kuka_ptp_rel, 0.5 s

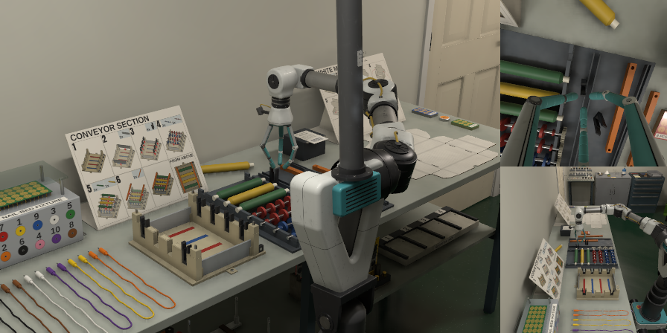R joints 109 51 -109 54 -78 87 -69, 668 -445 88, 0 0 -100, -33 -95 0, 27, tips 0 -20 200, 17 10 200, -17 10 199. Torso joints 276. Base. Camera -913 1143 1033, 68 -62 -39, -68 -74 1

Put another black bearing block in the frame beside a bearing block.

PTP_REL {A1 -1.91, A2 0.11, A3 -0.06, A4 0.71, A5 -0.37, A6 -2.40, A7 3.98}
GRIP(27.4)
